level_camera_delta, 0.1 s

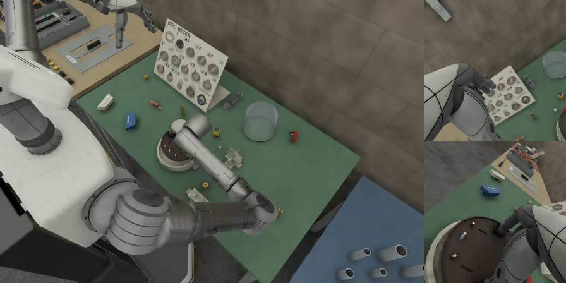R -132 939 597, 0 100 1, -69 -1 72, 65, tips 10 -4 134, 16 106 136, 7 48 68, -11 47 60. L -235 513 715, 0 100 0, -69 0 -73, 104, tips 9 10 133, 25 -112 135, 6 -113 135, -11 -113 131. Base. Camera 1044, 0 84 54, 100 -1 0

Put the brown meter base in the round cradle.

R485523505501500500484t501529501i501473502m500499500r500499500 L500500500500500500500 B500500500
